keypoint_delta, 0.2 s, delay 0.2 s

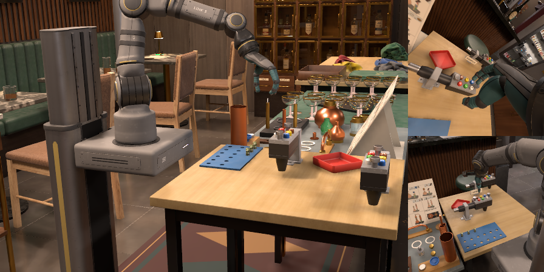R 176 255 1502, 0 100 0, 70 0 -71, 44, tips 13 11 105, 20 68 105, 5 68 105. Base. Camera 488, -1 25 97, 100 3 0

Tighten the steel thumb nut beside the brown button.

done
